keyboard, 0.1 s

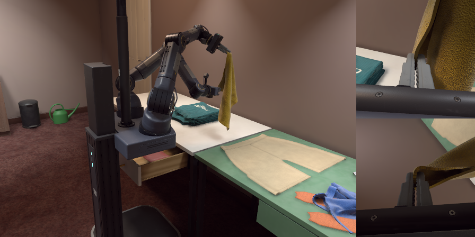R 299 166 1658, 82 47 -33, -44 88 18, 3. L 259 395 1667, 66 12 74, 75 0 -66, 3. Base. Camera 1491, 1 33 94, 100 -2 0

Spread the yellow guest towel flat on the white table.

R> a1 s1 q1 x3 L> a6 r2 w4 e2 x3
